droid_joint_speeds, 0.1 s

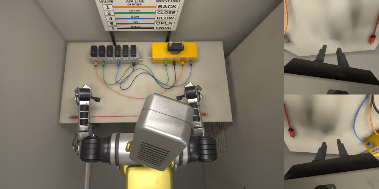R joints 2 15 -8 124 -9 -112 61, 375 -304 901, 26 -37 -89, 83 56 0, 34. L joints -3 23 7 123 2 -105 55, 366 396 902, 25 38 -89, -84 54 -1, 34. Torso joints 481. Base. Camera 76 23 2001, 25 0 -97, 0 -100 0

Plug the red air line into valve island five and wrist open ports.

[-0.39, -0.13, 0.18, 0.28, -0.27, -0.17, 0.37, 0.69, -0.40, -0.16, 0.34, 0.25, -0.20, -0.11, 0.35, 0.69, 0.000, 0.000, 0.000, 0.00]
